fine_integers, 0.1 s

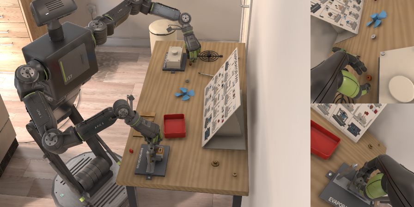R 557 -39 956, 0 0 -100, 86 52 0, 10, tips 13 34 124, 24 59 125, 6 60 125, -9 40 61, -21 39 55. L 316 627 901, 0 0 -100, -85 52 0, 28, tips 15 -25 124, 23 -68 125, 6 -68 125, -10 -40 66, -22 -39 60. Base. Camera 1350 -927 2193, -49 58 -65, 80 60 -7
55681,-3912,95579,-15430,-27326,29,1047,1339,3422,12372,2370,5913,12536,553,6025,12488,-941,4047,6107,-2062,3931,5515,31591,62666,90103,15294,-27370,27,2849,1530,-2492,12414,2325,-6843,12531,597,-6839,12497,-990,-3982,6599,-2166,-3869,5992,0,0,0

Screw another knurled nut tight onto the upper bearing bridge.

55799,-3797,95566,-21637,-22838,-3,0,1578,4897,11831,2192,5187,12309,557,5323,12176,-1044,4052,5882,-2053,3929,5367,31643,62688,90051,15286,-27362,24,2798,1541,-2488,12412,2352,-6907,12532,597,-6823,12491,-995,-3980,6590,-2146,-3866,6002,11,-13,-2
